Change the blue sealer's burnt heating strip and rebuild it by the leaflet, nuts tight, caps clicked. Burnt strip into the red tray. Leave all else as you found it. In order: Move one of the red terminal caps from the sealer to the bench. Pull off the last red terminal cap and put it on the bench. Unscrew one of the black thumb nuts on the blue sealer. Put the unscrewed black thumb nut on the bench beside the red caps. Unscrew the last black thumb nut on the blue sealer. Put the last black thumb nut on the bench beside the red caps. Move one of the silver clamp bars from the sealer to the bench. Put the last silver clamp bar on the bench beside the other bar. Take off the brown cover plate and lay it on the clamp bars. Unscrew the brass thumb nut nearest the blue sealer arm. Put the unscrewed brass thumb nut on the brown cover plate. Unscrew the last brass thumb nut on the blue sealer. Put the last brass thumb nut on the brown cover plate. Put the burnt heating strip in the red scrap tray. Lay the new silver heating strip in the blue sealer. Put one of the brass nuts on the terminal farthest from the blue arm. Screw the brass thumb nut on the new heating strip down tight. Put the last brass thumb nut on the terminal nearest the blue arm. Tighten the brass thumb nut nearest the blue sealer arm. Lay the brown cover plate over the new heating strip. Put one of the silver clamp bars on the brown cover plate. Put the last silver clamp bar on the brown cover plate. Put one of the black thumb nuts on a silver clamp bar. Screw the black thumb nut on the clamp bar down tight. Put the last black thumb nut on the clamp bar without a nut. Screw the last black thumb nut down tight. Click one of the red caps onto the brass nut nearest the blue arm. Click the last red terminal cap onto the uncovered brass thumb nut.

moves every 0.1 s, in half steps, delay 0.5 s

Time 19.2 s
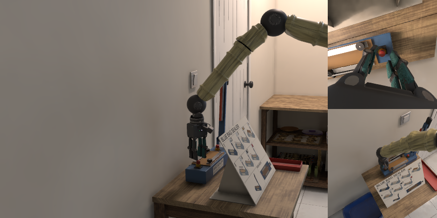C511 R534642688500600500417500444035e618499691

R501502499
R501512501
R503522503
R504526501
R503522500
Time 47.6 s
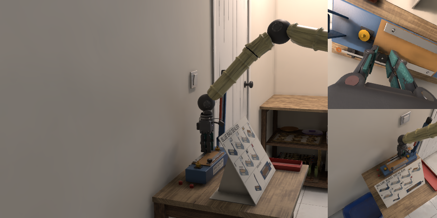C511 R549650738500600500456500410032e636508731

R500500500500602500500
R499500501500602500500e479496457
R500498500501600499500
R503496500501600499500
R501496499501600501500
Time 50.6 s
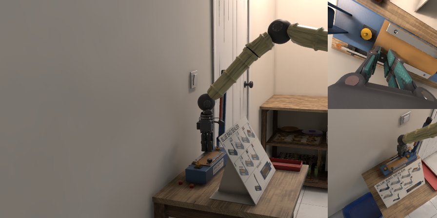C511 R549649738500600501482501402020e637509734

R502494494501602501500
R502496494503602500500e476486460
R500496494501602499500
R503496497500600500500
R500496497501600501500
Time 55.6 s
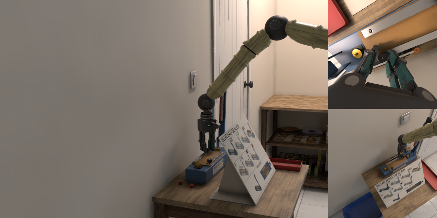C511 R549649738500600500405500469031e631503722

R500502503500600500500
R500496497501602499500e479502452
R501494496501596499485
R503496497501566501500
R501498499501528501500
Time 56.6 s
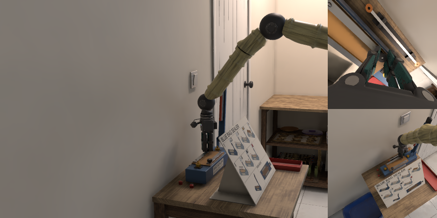C511 R549649738500600500496500600020e619503697

R501498499497394500500
R501500499497394500500
R501500499497396500500e527510556
R501500499499396499500
R503500497499394499500e529516555
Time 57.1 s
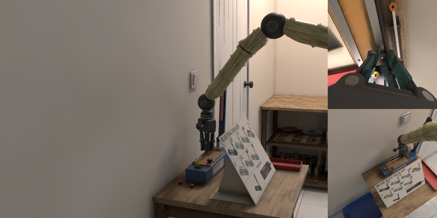C511 R549649738500600501434499575020e623502706

R503500497497396500500
R504500498497394500500
R503500500499394499500
R501500499499394499500e525526547
R503500497499394499500
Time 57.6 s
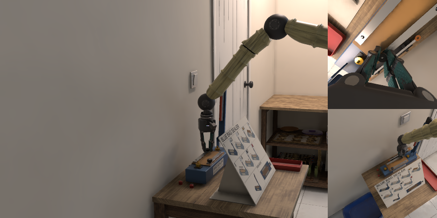C511 R549649738500600501402500482020e629503720

R503500500497404500511
R501500499499444499500
R501500499500492500500
R501498496500544500500e495492490
R502496494500584500500
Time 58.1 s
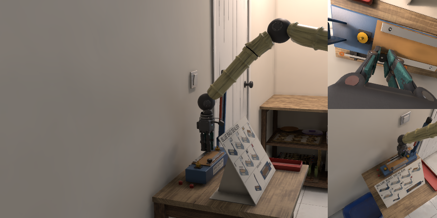C511 R549649738500600501464501407020e637508733

R501496496501602501500
R501496496501602501500
R502496494500600500500e480490466
R502494494501602499500
R503496497501602499500e478498464
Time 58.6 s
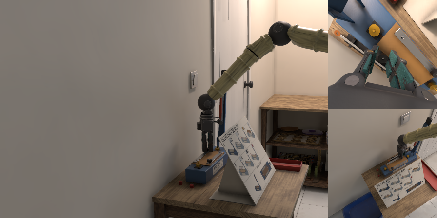C511 R549650739500600500493500400031e639510736

R501498496501602501500
R501500499500602500500
R500500500500600500500
R500502503501600499500e478504459
R499502504501602499500
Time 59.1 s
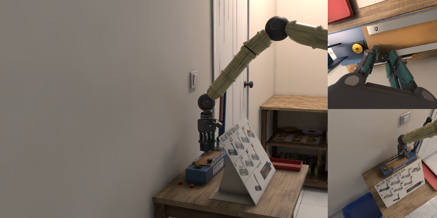C511 R549649738500600500413500450031e632504724

R499502504500602500500
R500502503501602501500
R501496499501602501500e480500453
R501494496500594500485
R503496497500566500500
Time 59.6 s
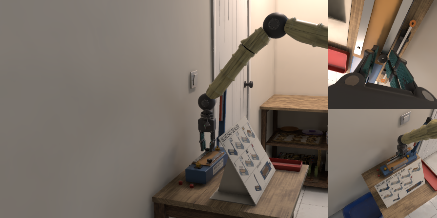C511 R549649737500600500410500544031e626502712

R501498499503528500500
R501498499500470500500
R501498499500418500500
R503498500500396500500e522496554
R501498499500392500500
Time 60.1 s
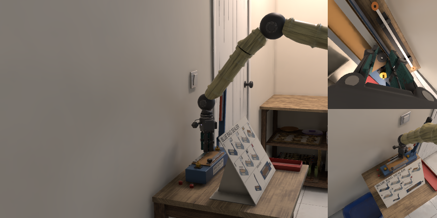C511 R549649738500600500486500599027e620502699

R501500499499392499500
R501500499499392499500e529504561
R501500499497394500500
R501500499497394500500
R501500499497394500500
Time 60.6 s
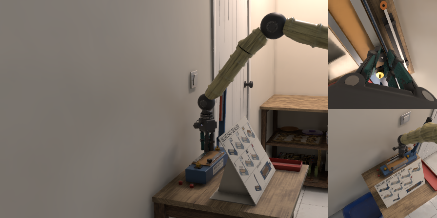C511 R549649738500600501451500587020e622502704

R503500497499396499500
R503500497499396499500e527518551
R503500497499394499500
R503500500499392499500
R503500500499402499500
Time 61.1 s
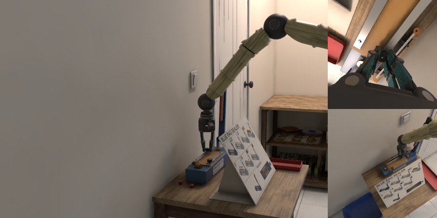C511 R549649738500600501400500501020e629503718

R501500499499440499500
hold
hold
hold
R503500500500502500511
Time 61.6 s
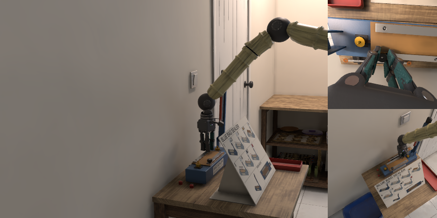C511 R549649738500600501447501415020e635507730

R503500500500512500500e503504505
R501500499500540500500
R501498499499568501500
R500496497500580500500
R501496496500584500500
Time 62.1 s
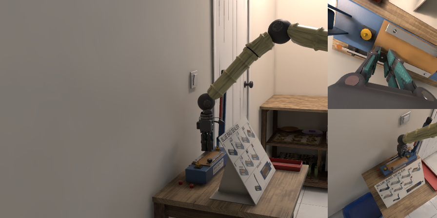C511 R549649738500600501470501404020e637509733

R501496496501582501500
R501496496501582499500e483492468
R501496496500582500500
R501498499500578500485
R501498499500556500500
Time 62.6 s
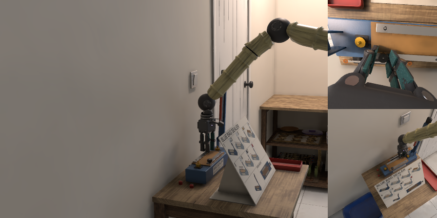C511 R549650739500600500432500427031e635507729

R500500500501524499500
R503500500500472500500
R503500500500424500500
R503500500500404500493e524518551
R503500500500398500504
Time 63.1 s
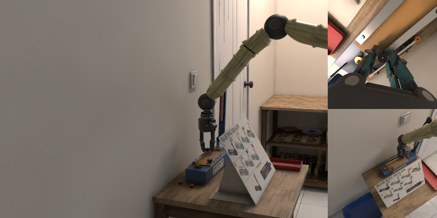C511 R549649738500600500400500497029e629503719

R503498500499398499500
R501494499499408499500
R501494499499442499500
R501496499500480500500
hold
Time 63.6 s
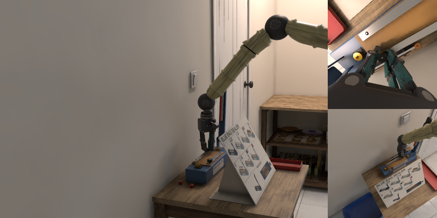C511 R549649738500600501407500463022e632504724

hold
hold
hold
hold
R503498500
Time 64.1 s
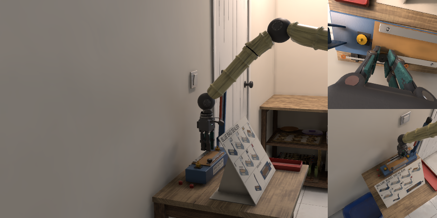C511 R549649738500600500448500415022e636507731

hold
hold
R501486499
R500474494500500500500
R494468479
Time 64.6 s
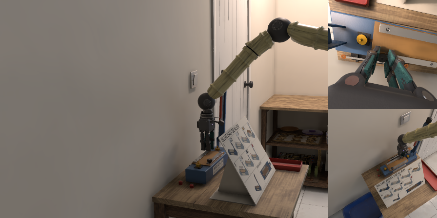C511 R549648738500600500448501415022e636507731

R487470457500502500500
R476470431500504500500e482480466
R469470408501508499500e476480452
R469476393501514499500
R473484388500520500500
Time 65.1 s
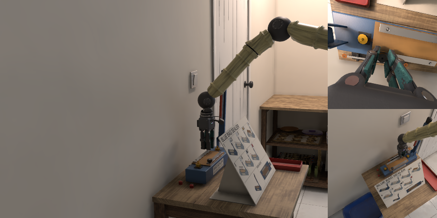C511 R549646738500600500448500415022e637505731

R476494385499524501500
R478500387500524500500
R478508387500524500500e466506424
R476516391499522501500e467512428
R484530398499516501500e469516427
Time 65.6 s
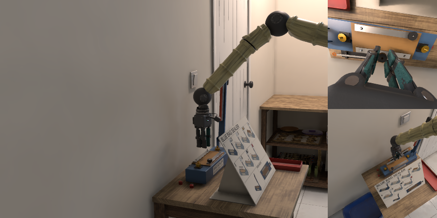C511 R542639719501600500442501418022e631498719

R490542400500512500500e471522427
R498556402500510500500e472534432
R503566412499508501500e472544438
R505576437500506503500e476552449
R503578463499506501500e480558466
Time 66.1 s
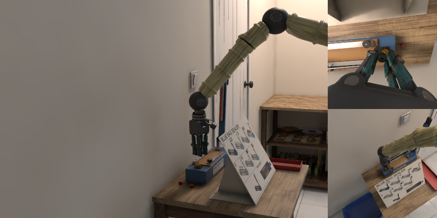C511 R536640686500600500425501433022e621497697

R502566483e486550482
R502546494500502500500e491538492
R501530499e496526496
R500520500e497520500
R500510500
